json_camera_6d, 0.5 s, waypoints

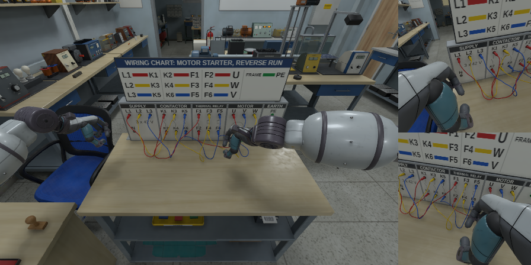R 108 75 718, -42 69 58, 8 -61 79, 13, tips 24 35 133, 26 82 136, 9 54 92. L -417 33 759, 42 69 59, 8 62 -78, 12, tips 24 -35 134, 26 -81 135, 9 -55 93. Base. Head 0 38. Camera 1520, 0 -79 -62
{"right": {"position": [0.108, 0.075, 0.718], "rotation": [-0.902, -0.381, -0.204, 0.082, -0.614, 0.785], "gripper": 0.013, "thumb": [0.024, 0.035, 0.133], "index": [0.026, 0.082, 0.136], "middle": [0.009, 0.054, 0.092]}, "left": {"position": [-0.417, 0.033, 0.759], "rotation": [0.905, -0.373, -0.204, 0.077, 0.616, -0.784], "gripper": 0.012, "thumb": [0.024, -0.035, 0.134], "index": [0.026, -0.081, 0.135], "middle": [0.009, -0.055, 0.093]}, "base": [0.000, 0.000, 0.000], "head": [-0.001, 0.663]}

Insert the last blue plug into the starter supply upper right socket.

{"done": true}
